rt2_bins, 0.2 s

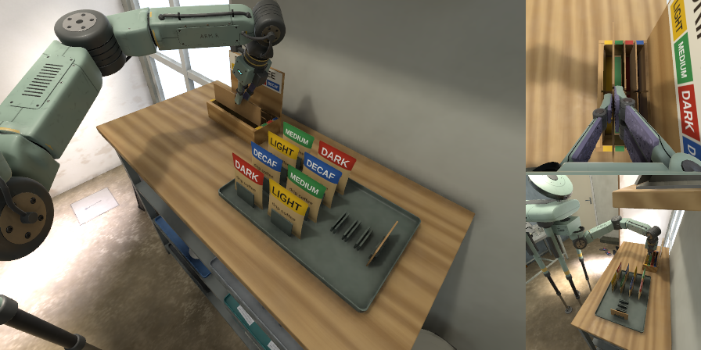R 819 35 120, 9 43 -90, 98 -20 0, 2. Base. Camera 268 -412 502, 59 39 -71, 56 -83 2

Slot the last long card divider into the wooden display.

0 128 127 126 128 128 128 255 128 128 128
